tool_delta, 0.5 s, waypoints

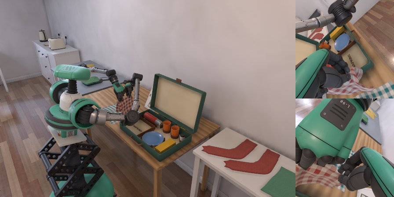R -167 747 1468, -4 100 -3, -63 0 78, 0, tips 15 35 124, 23 49 125, 4 50 124, -10 42 56, -22 41 51. L -237 749 1409, 4 100 3, -63 0 78, 0, tips 16 -42 124, 22 -56 123, 7 -51 127, -10 -43 56, -22 -42 51. Base. Camera 973, 0 47 88, 100 1 0

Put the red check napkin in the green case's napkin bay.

R499471527t503529488i496484492m501489494r500500500l501499501 L502471527t503472486i499506498m497517490r500500500l500500500 B500500500
